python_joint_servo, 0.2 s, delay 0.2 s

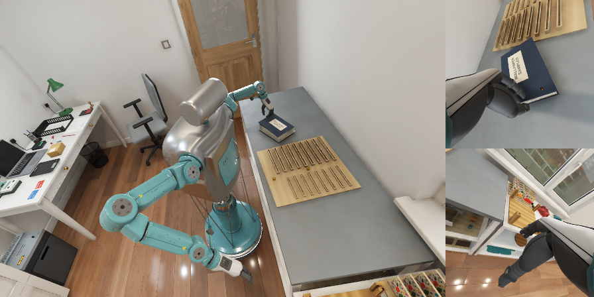R joints 29 121 -63 130 44 -14 60, 323 -467 163, 0 0 -100, 100 0 0, 96, tips 15 -12 123, 21 106 124, 4 106 125. L joints -47 44 66 101 80 -84 -47, 164 610 106, -29 7 -96, -92 25 29, 12, tips 15 -34 124, 21 -61 125, 4 -61 125. Torso joints 327. Base. Camera 549 -661 1076, -40 61 -68, 91 37 -20
right.servo_j([0.512, 2.108, -1.095, 2.273, 0.771, -0.241, 1.054])
right.gripper.move(0.096)
right.move_thumb(0.015, -0.012, 0.123)
right.move_index(0.021, 0.106, 0.124)
right.move_middle(0.004, 0.106, 0.125)
left.servo_j([-0.825, 0.761, 1.159, 1.757, 1.396, -1.466, -0.815])
left.gripper.move(0.012)
left.move_thumb(0.015, -0.034, 0.124)
left.move_index(0.021, -0.061, 0.125)
left.move_middle(0.004, -0.061, 0.125)
torso.move(0.327)
base.move(0.000, 0.000, 0.000)

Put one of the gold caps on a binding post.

right.servo_j([0.513, 2.107, -1.096, 2.273, 0.770, -0.241, 1.055])
left.servo_j([-0.794, 0.756, 1.128, 1.747, 1.361, -1.466, -0.820])
left.gripper.move(0.013)
left.move_thumb(0.016, -0.033, 0.124)
